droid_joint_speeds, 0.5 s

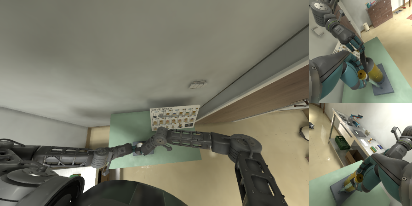R joints 52 22 -108 106 78 -48 -60, 168 43 1065, -1 1 -100, -76 65 2, 34, tips 15 23 124, 24 71 125, 6 72 125, -10 40 65. L joints -8 74 -74 133 -23 -29 48, 125 171 1064, 0 0 -100, -55 83 0, 33, tips 15 -23 124, 24 -71 125, 7 -71 125, -10 -40 66. Torso joints 708. Base. Head 14 69. Camera 214 14 1847, 35 9 -93, 25 -97 0

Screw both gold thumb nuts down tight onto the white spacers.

[0.17, -0.65, -0.16, -0.52, 0.46, -0.90, -1.51, 0.75, 0.000, 0.007, 0.000, 0.000, -0.010, 0.000, 0.000, -0.012, 0.000, 0.000, 0.000, 0.000, -0.56, -0.59, 0.25, -0.04, -0.64, -1.31, 1.34, 0.74, 0.000, -0.008, 0.002, 0.000, 0.010, 0.000, -0.002, 0.009, 0.000, 0.000, 0.000, 0.000, 0.001, 0.000, 0.000, 0.000, 0.00, 0.00]
